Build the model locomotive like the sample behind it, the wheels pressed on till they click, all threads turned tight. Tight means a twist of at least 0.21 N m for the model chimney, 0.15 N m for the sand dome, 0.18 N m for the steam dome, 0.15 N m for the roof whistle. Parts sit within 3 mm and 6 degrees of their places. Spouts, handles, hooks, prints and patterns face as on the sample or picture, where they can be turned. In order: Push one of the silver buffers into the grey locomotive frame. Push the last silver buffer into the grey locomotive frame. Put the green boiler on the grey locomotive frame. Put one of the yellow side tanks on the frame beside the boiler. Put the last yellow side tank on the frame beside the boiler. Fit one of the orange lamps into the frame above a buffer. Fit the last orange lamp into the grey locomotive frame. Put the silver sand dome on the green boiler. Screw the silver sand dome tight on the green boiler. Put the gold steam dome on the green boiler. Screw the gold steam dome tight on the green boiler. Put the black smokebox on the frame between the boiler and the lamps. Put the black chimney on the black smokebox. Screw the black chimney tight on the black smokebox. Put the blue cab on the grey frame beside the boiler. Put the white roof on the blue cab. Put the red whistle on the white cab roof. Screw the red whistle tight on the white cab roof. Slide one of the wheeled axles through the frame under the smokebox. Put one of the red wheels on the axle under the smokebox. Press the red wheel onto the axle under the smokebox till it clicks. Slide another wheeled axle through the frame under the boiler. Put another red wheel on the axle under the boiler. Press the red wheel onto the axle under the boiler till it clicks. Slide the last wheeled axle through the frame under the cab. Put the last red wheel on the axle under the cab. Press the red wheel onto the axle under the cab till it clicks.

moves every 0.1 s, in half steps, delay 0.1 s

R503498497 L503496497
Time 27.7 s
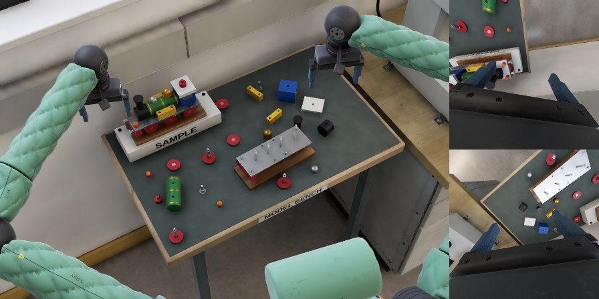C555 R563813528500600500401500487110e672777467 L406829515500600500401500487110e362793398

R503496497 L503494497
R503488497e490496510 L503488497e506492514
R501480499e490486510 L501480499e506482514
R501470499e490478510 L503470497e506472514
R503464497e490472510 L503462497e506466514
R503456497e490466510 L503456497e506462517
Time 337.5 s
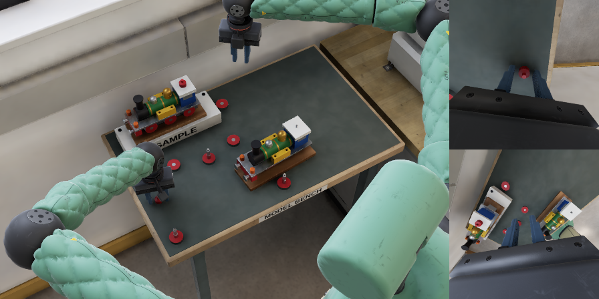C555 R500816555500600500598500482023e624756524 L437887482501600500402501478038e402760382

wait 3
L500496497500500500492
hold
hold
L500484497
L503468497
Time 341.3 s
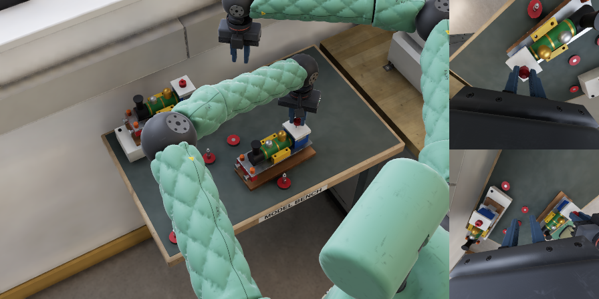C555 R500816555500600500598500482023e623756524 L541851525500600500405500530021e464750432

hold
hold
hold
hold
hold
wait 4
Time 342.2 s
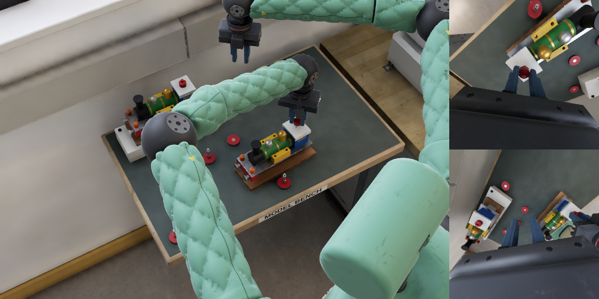C555 R500816555500600500598500482023e623756524 L541851525500600500405500530021e464750432

hold
hold
L498496496
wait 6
L498498496
L498500496
L498502496
L500504497
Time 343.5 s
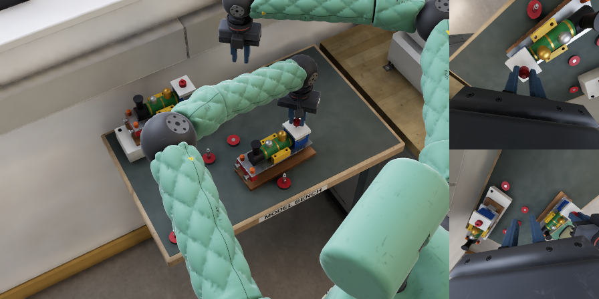C555 R500816555500600500598500482023e623756524 L540851524500600500405500530021e464750432

L500504497
L500506497
L500506497
L501508496
L498508496
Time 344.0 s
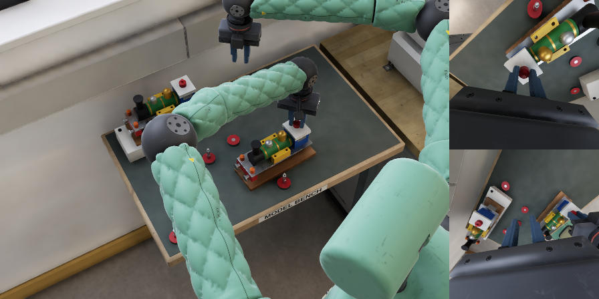C555 R500816555500600500598500482023e623756524 L540853524500600500405500530021e464752432

L498496496
hold
hold
hold
hold
hold
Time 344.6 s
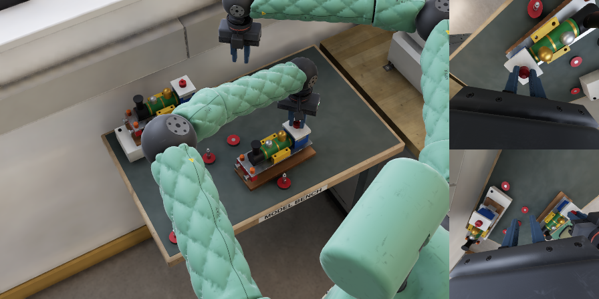C555 R500816555500600500598500482023e623756524 L540854524500600500405500530021e464752432

L498496496499544501490
L498496496500586500500e509536508
L498496496500606500500
L498496496500608500500e506538506
L498496496500612500500
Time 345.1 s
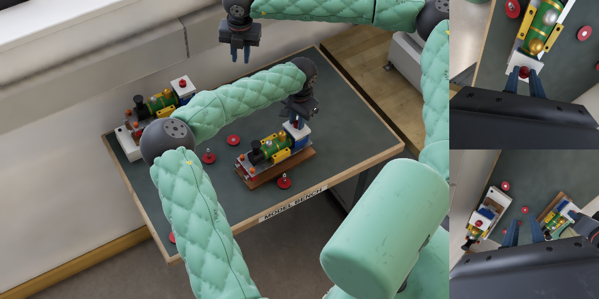C555 R500816555500600500598500482023e623756524 L540854524500600500437500578021e463755432

L500498494500610500500e509532505
L500498494500610500500
L500498494500608500500e509536505
L500498494500612500500e509536505
L500498494500610500500
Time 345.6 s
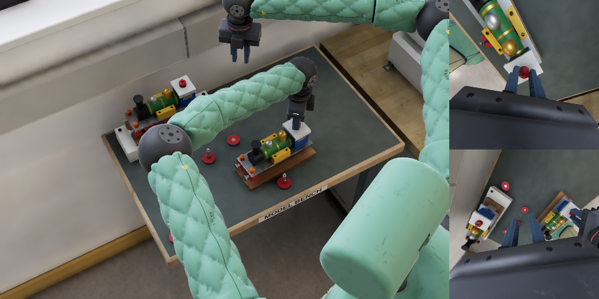C555 R500816555500600500598500482023e623756524 L540854525500600500531500595021e461760432

L500498494500608500500e510528504
L498498493500610500500
L498498493500610500500e509530505
L498498493500612500500e509530505
L498498493500610500500e511526505
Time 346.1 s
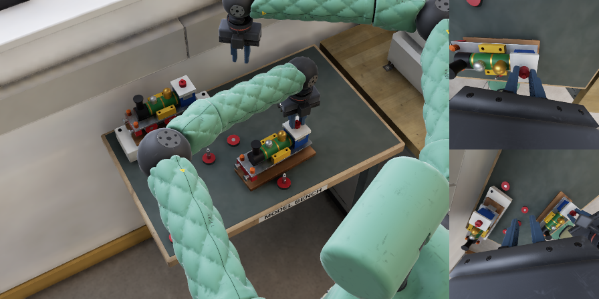C555 R500816555500600500598500482023e623756524 L540854525500600500596500527021e460763432

L498498493499598499510
L498498493499552499508
L497496492499494501500e516512507
L500494494499438501500e519504509
L503496497500406500500e523502511
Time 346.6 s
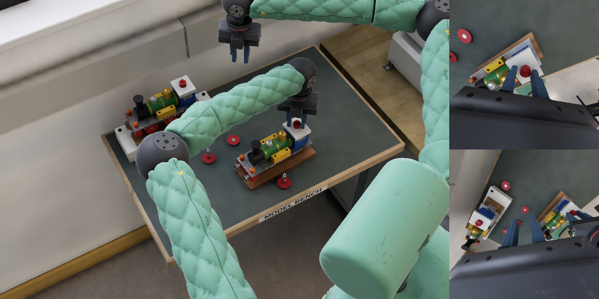C555 R500816555500600500598500482023e623756524 L540854524500600499599500486029e459765431

L501500499500392500500
L501498499501388501500e516506507
Re486508503 L500496497501388501500e519504507
L498494496500388500500e517502508
L498498496500390500500e519506507
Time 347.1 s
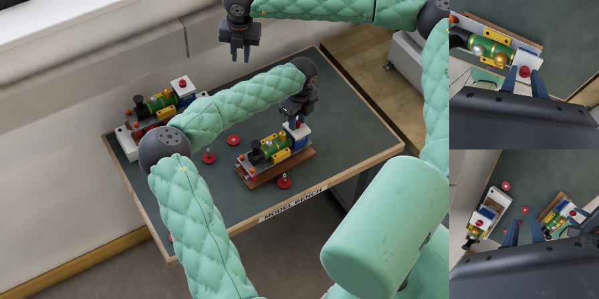C555 R500816555500600500598500482023e623755524 L540854524500600500567500574029e460761432

L500492497500390500500
L501498496500390500500e521502509
L500494497500390500500
L500496497500390503500
L501498496499388501500e521506509
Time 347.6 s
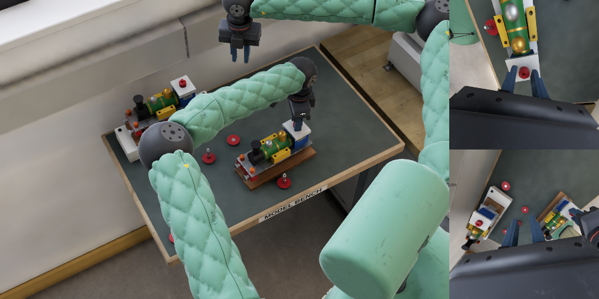C555 R500816555500600500598500482023e623757524 L540854524500600499475501597029e462758432

L500496497500390500500
L500496497501392501500e519498507
L498498496501390501500e524494509
L500496497500388500500
L500496497500386500500e519502507
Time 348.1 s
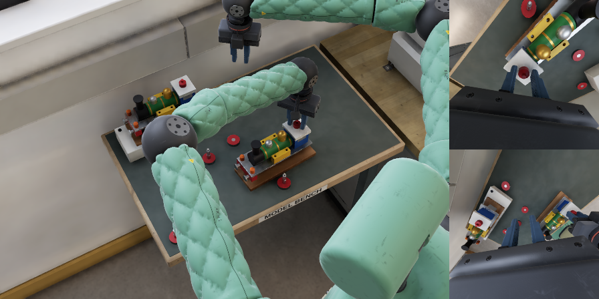C555 R500816555500600500598500482023e623756524 L540854524499600499405500532029e464753433

L500496497500390500500e523496508
L500496497501392501500
L501496496501388501500e527494509
L501494496500388500500
L498496496500390500500e526494508
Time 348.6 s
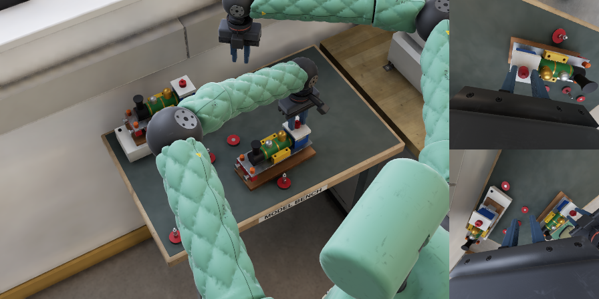C555 R500816555500600500598500482023e623756524 L540854524500600499421499438029e467747433

L498498496500390500500
L500496497501388501500e531488508
L500496497501390501500
L500496497500396500500e533492509
L500496497500432500500
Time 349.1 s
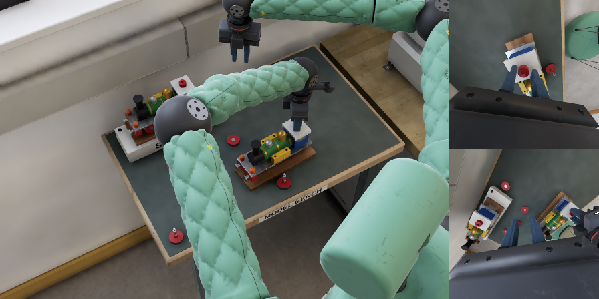C555 R500816555500600500598500482023e623756524 L540854524500600499508499400029e472739433

hold
hold
hold
L501496496500516500482e492544506
L501496496500536500500e473570505
